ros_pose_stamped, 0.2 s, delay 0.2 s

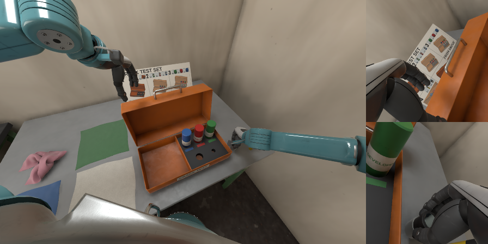R 517 -155 866, 0 0 -100, 100 5 0, 23, tips 15 26 124, 21 63 126, 4 64 125. L 423 277 1172, 0 0 -100, -99 -14 0, 66, tips 15 -6 124, 21 -87 126, 4 -87 125. Base. Head 14 49. Camera 129 19 1406, 64 16 -75, 25 -97 0
right_pose: {position: {x: 0.5169, y: -0.1547, z: 0.8659}, orientation: {x: 0.689, y: 0.725, z: -0.001, w: 0.000}}
right_gripper: {position: 0.0226}
right_thumb: {thumb_x: 0.0153, thumb_y: 0.0258, thumb_z: 0.1244}
right_index: {index_x: 0.0212, index_y: 0.0627, index_z: 0.1257}
right_middle: {middle_x: 0.0037, middle_y: 0.0642, middle_z: 0.1251}
left_pose: {position: {x: 0.4233, y: 0.2775, z: 1.1721}, orientation: {x: 0.756, y: -0.654, z: 0.002, w: 0.000}}
left_gripper: {position: 0.0663}
left_thumb: {thumb_x: 0.0154, thumb_y: -0.0060, thumb_z: 0.1242}
left_index: {index_x: 0.0213, index_y: -0.0872, index_z: 0.1257}
left_middle: {middle_x: 0.0038, middle_y: -0.0875, middle_z: 0.1255}
base: {forward: 0.0000, left: 0.0000, turn_left: 0.000}
head: {pan: 0.250, tilt: 0.848}

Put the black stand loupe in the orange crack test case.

right_pose: {position: {x: 0.5167, y: -0.1546, z: 0.8847}, orientation: {x: 0.689, y: 0.725, z: -0.001, w: 0.000}}
right_gripper: {position: 0.0076}
right_thumb: {thumb_x: 0.0162, thumb_y: 0.0407, thumb_z: 0.1209}
right_index: {index_x: 0.0202, index_y: 0.0522, index_z: 0.1227}
right_middle: {middle_x: 0.0039, middle_y: 0.0610, middle_z: 0.1239}
left_pose: {position: {x: 0.4235, y: 0.2776, z: 1.1720}, orientation: {x: 0.756, y: -0.654, z: 0.002, w: 0.000}}
left_gripper: {position: 0.0667}
left_thumb: {thumb_x: 0.0154, thumb_y: -0.0058, thumb_z: 0.1242}
left_index: {index_x: 0.0213, index_y: -0.0874, index_z: 0.1257}
left_middle: {middle_x: 0.0038, middle_y: -0.0880, middle_z: 0.1255}
base: {forward: 0.0001, left: -0.0002, turn_left: 0.000}
